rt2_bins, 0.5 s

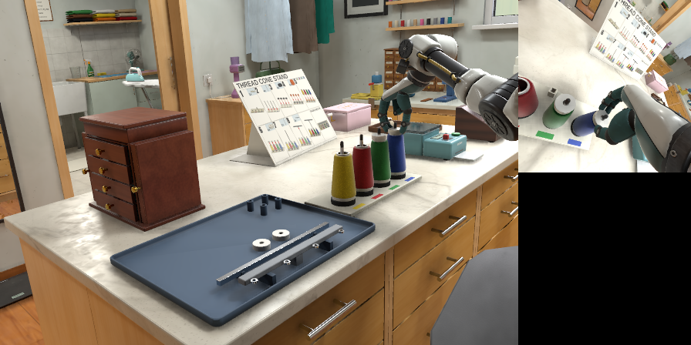R 477 -712 148, 0 0 -100, 94 -33 0, 29, tips 15 23 124, 24 68 125, 7 68 125, -10 43 56, -22 42 51. Base. Camera 65 473 416, 56 -77 -29, -82 -57 -7

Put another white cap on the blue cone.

0 129 134 146 128 128 130 123 127 116 129 128 138 128 128 139 129 128 125 131 128 126 130 128 128 128
